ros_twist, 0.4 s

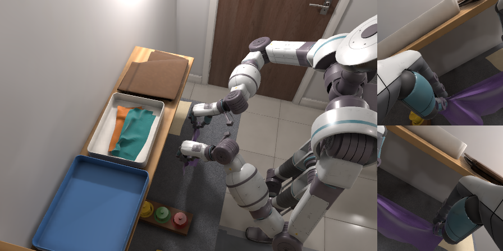R 552 -12 233, 25 6 -97, 97 0 25, 0, tips 21 41 153, 29 57 153, 7 56 152. L 555 174 234, 25 -7 -96, -97 0 -25, 0, tips 21 -41 152, 29 -58 153, 6 -56 151. Base. Camera 420 898 1522, 10 -57 -82, -97 -23 4

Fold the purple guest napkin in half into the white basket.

right_twist: {linear: {x: 0.003, y: 0.040, z: 0.119}, angular: {x: 0.00, y: 0.02, z: 0.00}}
right_gripper: {position: 0.000}
right_thumb: {thumb_x: 0.000, thumb_y: 0.000, thumb_z: 0.000}
right_index: {index_x: 0.000, index_y: 0.000, index_z: 0.000}
right_middle: {middle_x: 0.000, middle_y: 0.000, middle_z: 0.000}
left_twist: {linear: {x: 0.001, y: 0.038, z: 0.119}, angular: {x: 0.00, y: 0.00, z: 0.00}}
left_gripper: {position: 0.000}
left_thumb: {thumb_x: 0.000, thumb_y: 0.000, thumb_z: 0.000}
left_index: {index_x: 0.000, index_y: 0.000, index_z: 0.000}
left_middle: {middle_x: 0.000, middle_y: 0.000, middle_z: 0.000}
cmd_vel: {linear: {x: 0.000, y: 0.000}, angular: {z: 0.000}}
